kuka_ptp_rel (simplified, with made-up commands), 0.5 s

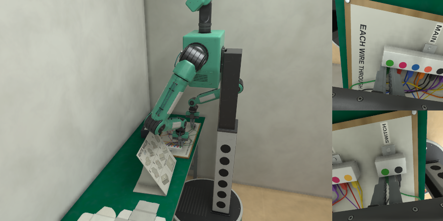R joints -38 13 6 102 23 -66 -97, 179 -337 22, 0 12 -99, -100 -1 -1, 6. L joints 29 19 -110 95 21 -61 13, 195 2 22, 1 -14 -99, 100 1 1, 6. Torso joints 897. Base. Camera -165 1485 990, 27 -87 -41, -96 -29 -3

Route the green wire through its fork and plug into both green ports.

R: PTP_REL {A1 -0.10, A2 -0.31, A3 -0.26, A4 0.19, A5 -0.57, A6 0.23, A7 0.27}
R: GRIP(21.0)
L: PTP_REL {A1 0.03, A2 -0.40, A3 0.06, A4 -0.30, A5 0.60, A6 -0.23, A7 -0.31}
L: GRIP(21.0)
